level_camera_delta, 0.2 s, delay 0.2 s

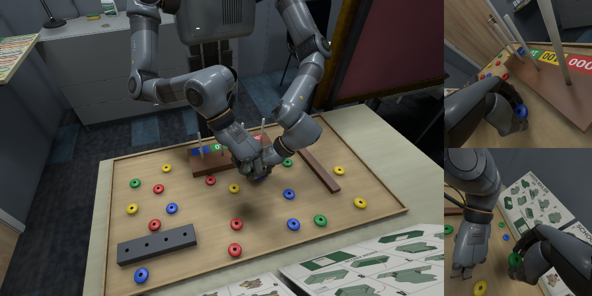R 39 467 376, 0 100 -1, 75 0 -66, 28, tips 16 23 124, 25 68 125, 6 68 124, -14 43 56. L 92 609 464, 1 100 0, 100 -1 4, 29, tips 17 -23 124, 25 -68 125, 6 -67 125, -13 -42 57. Base. Camera 631, -3 72 69, 100 4 0

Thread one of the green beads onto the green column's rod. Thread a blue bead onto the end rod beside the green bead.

R465475588502526501485t501513497i499491498m500495498r500500500 L501502500500500500485t501486497i499507498m500507498r500501500 B500500500
